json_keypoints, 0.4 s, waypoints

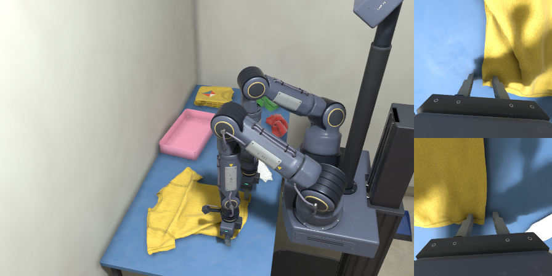R 327 -80 14, 0 1 -100, 0 -100 -1, 44. L 351 168 14, 0 0 -100, 0 -100 0, 42. Base. Camera 163 1032 1159, 23 -76 -60, -96 -27 -3
{"right": {"points": [326.4, -80.5, 134.2, 326.7, -47.7, 14.4, 326.6, -111.8, 14.0]}, "left": {"points": [351.7, 167.7, 134.2, 351.1, 136.5, 14.2, 351.2, 198.9, 14.2]}, "base": [0.0, 0.0, 0.000]}

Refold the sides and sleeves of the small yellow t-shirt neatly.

{"right": {"points": [326.7, -78.8, 131.9, 327.2, -50.3, 12.1, 327.1, -105.3, 11.7]}, "left": {"points": [351.4, 165.9, 131.7, 351.1, 139.0, 11.6, 351.2, 193.7, 11.8]}, "base": [0.0, 0.1, 0.000]}
